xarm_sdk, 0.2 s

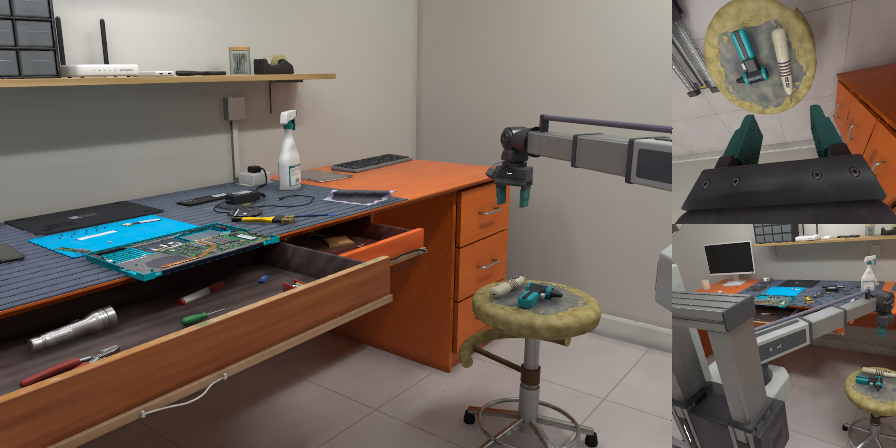R 689 -387 775, 0 0 -100, 100 -1 0, 60. Base. Camera -113 1282 1147, 65 -72 -24, -75 -67 -2
arm.set_servo_cartesian([688.7, -387.1, 775.2, -179.9, 0.1, 89.6])
arm.set_gripper_position(543)
base.move(0.0, 0.0, 0.0)

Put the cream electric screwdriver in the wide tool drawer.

arm.set_servo_cartesian([688.8, -387.1, 747.2, -179.8, 0.1, 89.4])
